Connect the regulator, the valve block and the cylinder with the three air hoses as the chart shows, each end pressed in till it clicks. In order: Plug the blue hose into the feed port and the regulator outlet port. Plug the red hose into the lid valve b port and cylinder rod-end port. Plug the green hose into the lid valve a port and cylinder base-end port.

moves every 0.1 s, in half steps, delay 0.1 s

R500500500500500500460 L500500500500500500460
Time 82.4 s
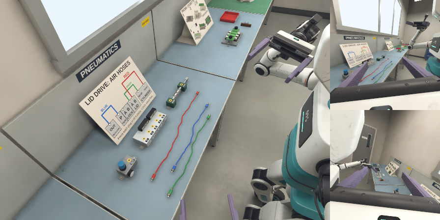C549 R578606382427507432432487572128e620667465 L522660301499507600598479502128e594677227

R498508505503500496460 L497506506502504504460
R495520512509498491460 L490516515504508512460
R489534522515498485500 L481528528504512520500
R484544529522496482460 L473540543502516526500
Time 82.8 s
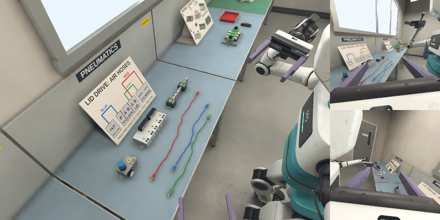C549 R576610385428516432431487571088e622666466 L520664304505505600599488496128e589677228

R483552532526496480460 L466550556496518527500
R484554533526496480465 L464556564487514527500
R485556535524496481500 L465558566479508525460
R483560536526498480500 L469554561469506519460
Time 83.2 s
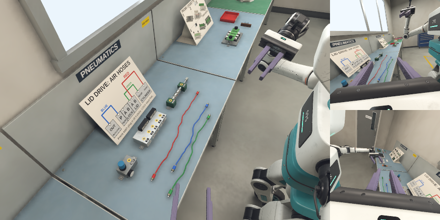C549 R573622392435539435426485565034e625663468 L513676318515515598598507483071e575670231

R481562537528498481500 L473548557464504512463
R480564540529498482500e498492501 L475542552462500509500
R481566542528498485500e511492508 L480538547463500506500
R481570542528500485500e528482519 L482534543462500504500
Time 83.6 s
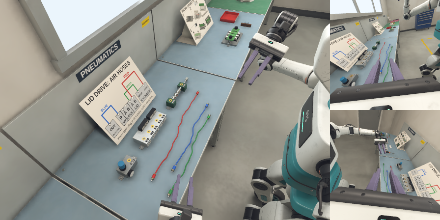C549 R568636401442560444422481560034e626662470 L508685329517542589597509478034e564668237

R483572545530500484500e532478522 L485532540462500504500
R482574548531500486500e527478517 L486530537463502503500
R480576549530502489500e519488510 L487528536462502502500
R480578549530504489500e519490510 L488528533462502502500
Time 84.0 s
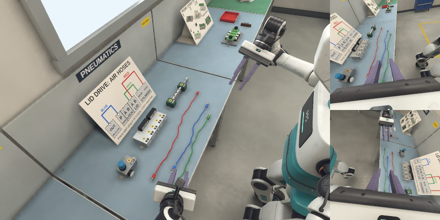C549 R564653411450577460420476555034e632658474 L505692337517566573597503474034e553669248

R482580552530504489500e522486511 L490526532463504503500
R481580555530504489500 L491526530464504505500
R481580555529506487500 L490526528463504506500
R483580554528506485500 L492526527463506506500
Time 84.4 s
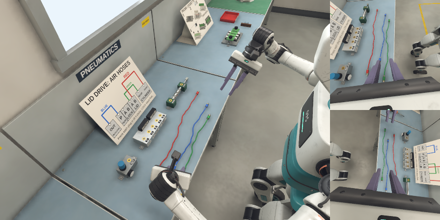C549 R560671423457588481419472552034e634657475 L502698344517584551596498471034e543667262

R484580556528506485500e501492502 L493526529463506506500
R484580556526508484500e498488501 L493528526463508508500
R485576558525508482500 L492528524463508508500
R485574558523508479500 L492528524464508510500e479474568
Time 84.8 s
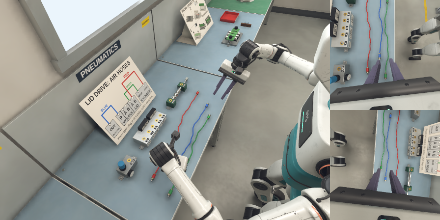C549 R556688435468595501418472551034e633657474 L501704350515596525594494466034e536664279

R486572555522506477500 L492528524465508511500e483468563
R489568551521504475500e470490486 L494528523466508513500e487468561
R490564550520504474500e465486485 L495528521467510515500e491472561
R491560548517504473500e460484480 L494528519468510517500
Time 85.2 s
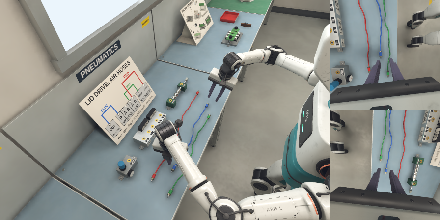C549 R554704447487598517416480550034e626656471 L499710355506600498592493462034e533657293

R491556543516502474500e458486477 L494530519469508519500e499488562
R492550540515500472500 L495532516470508520500e501486558
R494546535513500473500 L496528514474510520500e503488548
R494538528511500478500e460492471 L497524511480508517500e505496540
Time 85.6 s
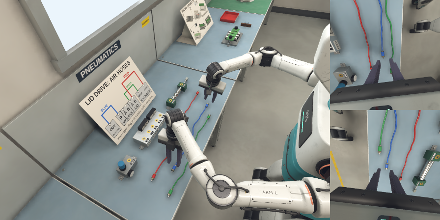C549 R552716456509596527413494549034e616654464 L498717358491597476590497457034e533654306

R498526522508498485500e470486477 L497518508484506513500e505504531
R497514515506498490500 L498512505489504510500
R497510508503500494500 L499508503494502505500
hold
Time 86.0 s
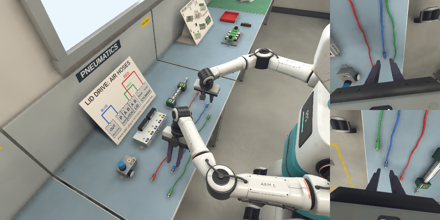C549 R551720460518593532413500549034e611653460 L498720360483593467589500454034e534655311

hold
hold
R500514500 L500514500
R498530501501498502500 L501530497
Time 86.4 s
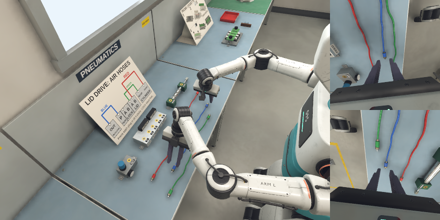C549 R551721460518593532413500549034e611654460 L498721359483593467589500454034e534656311

R498542501 L501542497
R500546500498498501500 L499546498501502502500
R499538498498498501500 L500538500
R500526500 L500526500
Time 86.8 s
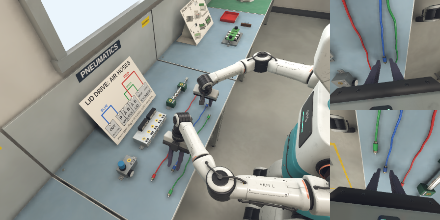C549 R551730460517593532412500547034e611658460 L498730359482593467588500453034e535660311

R500514500 L500514500
R500508500 L500508500
hold
hold
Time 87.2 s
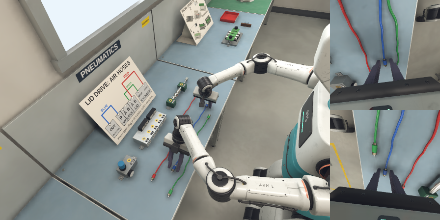C549 R551732460517593532412500547034e611659459 L498732359482593468588501453034e535661311

R500500500500500500466 L500500500500500500466
hold
hold
hold
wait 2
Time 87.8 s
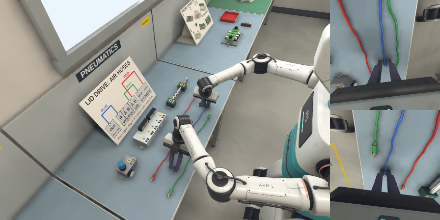C549 R551732460517593532412500547014e611659459 L497732359482593468588501453014e535661311

R500498500 L500496500
R500486500498500501500 L500486500502500499500
R500470500495500503500 L500470500505500497500
R499450498488500507500 L500450500514500493500
